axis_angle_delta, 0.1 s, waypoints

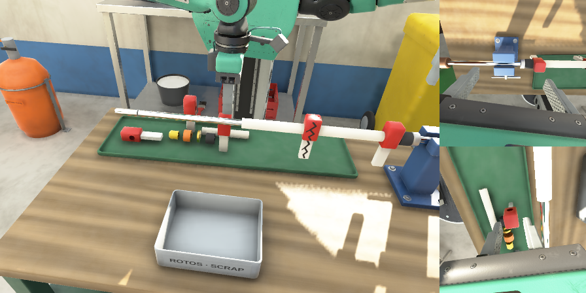R 499 63 142, 1 0 -100, 99 16 1, 36. L 507 473 264, 0 0 -100, 0 -100 0, 110. Camera 1035 193 454, -76 -21 -62, -29 96 3

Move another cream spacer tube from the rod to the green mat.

right position: 0.5 1.6 1.6; rotation: 0.19 -0.13 0.97 0.2; gripper: 3.7
left position: 0.0 0.0 0.0
